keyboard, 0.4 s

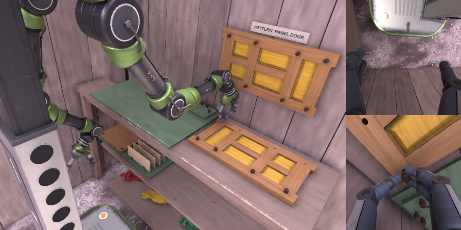R 294 669 1033, -5 100 3, -96 -4 -28, 4, tips 0 -10 144, 12 11 146, -12 11 146. L -443 956 922, -12 98 -13, -68 -17 -72, 126, tips 0 75 145, 12 -74 147, -12 -74 147. Base. Camera 1574, 3 54 84, 100 -5 0

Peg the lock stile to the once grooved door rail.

R> f1 x4
